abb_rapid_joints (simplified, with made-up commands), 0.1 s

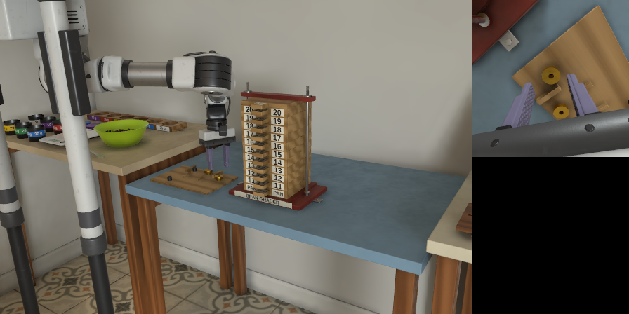R joints 72 91 -109 110 84 -73 -21, 668 -144 62, -2 0 -100, -87 49 2, 46. Torso joints 668. Base. Camera -507 -945 535, 81 50 -30, 52 -85 -4
MoveAbsJ [71.6,90.5,-109.0,109.9,84.4,-72.9,-21.4], v10, fine, tool0;
g_MoveTo 46.2;
Set_torso [668.1];
Set_base [0.0,0.0,0.0];

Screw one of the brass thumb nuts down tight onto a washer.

MoveAbsJ [71.6,90.2,-109.3,109.7,83.9,-72.7,-21.4], v50, fine, tool0;
Set_base [-0.1,-0.2,0.0];
